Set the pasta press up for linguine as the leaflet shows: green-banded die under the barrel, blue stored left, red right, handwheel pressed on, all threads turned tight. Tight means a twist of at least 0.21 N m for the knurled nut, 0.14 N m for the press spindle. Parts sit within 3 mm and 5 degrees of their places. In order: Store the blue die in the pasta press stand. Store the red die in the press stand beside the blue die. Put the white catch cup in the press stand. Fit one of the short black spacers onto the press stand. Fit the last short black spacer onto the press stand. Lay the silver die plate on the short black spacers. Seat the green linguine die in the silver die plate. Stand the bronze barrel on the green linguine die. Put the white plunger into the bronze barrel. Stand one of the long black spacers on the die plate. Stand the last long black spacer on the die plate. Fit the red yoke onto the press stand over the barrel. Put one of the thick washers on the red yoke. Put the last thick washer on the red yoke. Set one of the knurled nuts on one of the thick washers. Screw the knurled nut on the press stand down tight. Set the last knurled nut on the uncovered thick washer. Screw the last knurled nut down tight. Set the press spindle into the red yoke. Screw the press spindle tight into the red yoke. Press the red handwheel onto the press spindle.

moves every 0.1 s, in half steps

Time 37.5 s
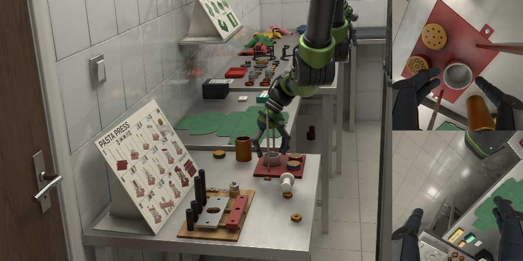C519 R634605795500600500414500450126t500425646i512574647m488574647e605590711 L550671693501600499404501474064t500542645i512460647m488460647e570585617

L498394490501500502500
L497378482501502502500
L494380468501502504500
L494396455503504503500
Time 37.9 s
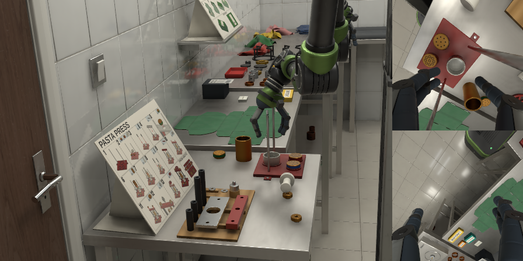C519 R634605795500600500414500450126t500425646i512574647m488574647e605590711 L549652690499600500403499475064t500542645i512460647m488460647e571589609

L491424441503504503500
L486450428503506503500
L481480409506506504500
L474500392507508506500
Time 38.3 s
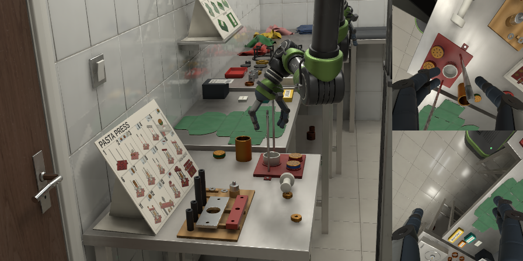C519 R634605795500600500414500450126t500425646i512574647m488574647e605590711 L546644678498600503403498478064t500542645i512460647m488460647e571592596

L463514373509506507500
L451516363509504507500
L438514357510500505500
L428510358510498503500
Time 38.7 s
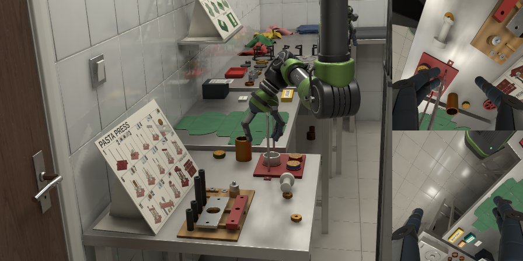C519 R634605794500600500414500450126t500425646i512574647m488574647e605590711 L537647655495599509402497480064t500542645i512460647m488460647e573594572

L419508364509494501500
L413506366507492502500
L410506369508490504500
L407510371508490504500
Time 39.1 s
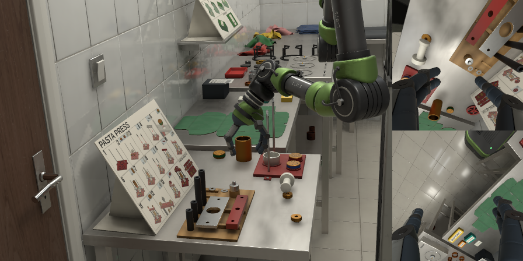C519 R634605795500600500414500450126t500425646i512574647m488574647e605590711 L522648633494599514403498475065t500542645i512460647m488460647e584590555

L405514373508490505500
L403518374507490506500
L402522376507490506500
L399528378507492506500
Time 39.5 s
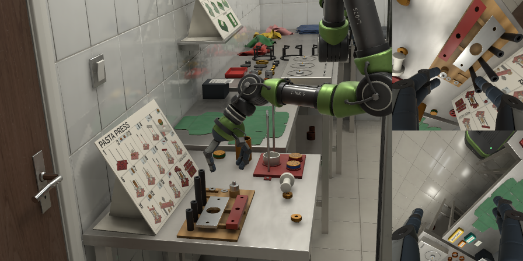C519 R634605795500600500414500450126t500425646i512574647m488574647e605590711 L506651612492598518405497470065t500542645i512460647m488460647e599588558

L394534382507496506500
L391538385508502504500
L393538397507506502500
L402536409506506500500
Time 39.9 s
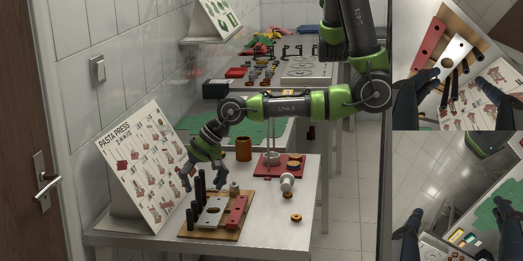C519 R634605795500600500414500450126t500425646i512574647m488574647e605590711 L489657594491597523404498471065t500542645i512460647m488460647e597590574

L425528430504506499500
L448520451504506499500
L472510472
L489504487
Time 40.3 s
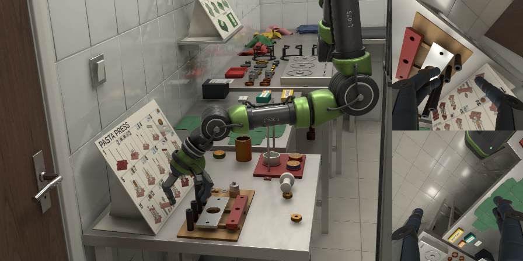C519 R633605795500600500414500450126t500425646i512574647m488574647e605590711 L480661586493596525403500474065t500542645i512460647m488460647e587593578

hold
hold
hold
hold
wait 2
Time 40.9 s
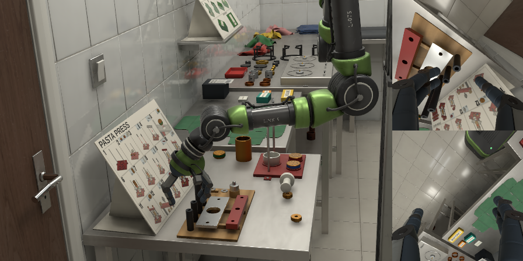C519 R634605795500600500414500450126t500425646i512574647m488574647e605590711 L480661586493597525403500474065t500542645i512460647m488460647e586593578

L502502499
hold
hold
hold
L501508497t500496500i500504500m500504500
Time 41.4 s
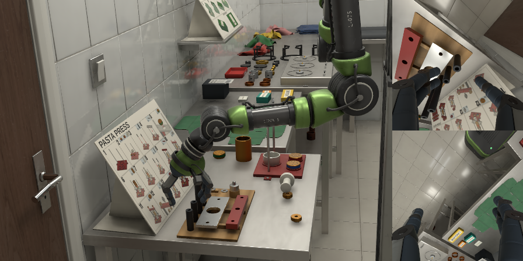C519 R634605795500600500414500450126t500425646i512574647m488574647e605590711 L480661586493597525403500474064t500541645i512460647m488460647e586593578

L501518497t500495500i500505500m500505500
L501532497499500498500t500495500i500505500
L501540497t500495500i500505500m500505500
L501544497t500495500i500505500m500505500
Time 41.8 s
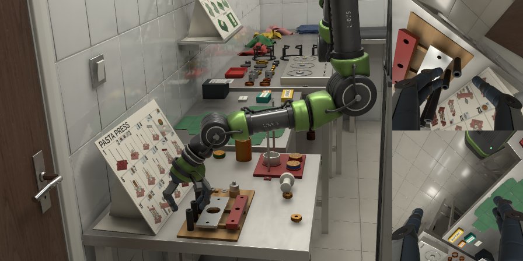C519 R634605795500600500414500450126t500425646i512574647m488574647e605590711 L480666586494597525403500474053t500536645i512465647m488465647e585593578

L501544497t500495500i500505500m500505500
L501540497t500495500i500505500m500506500
L499532498t500495500i500505500m500506500
Lt500495500i500505500m500506500
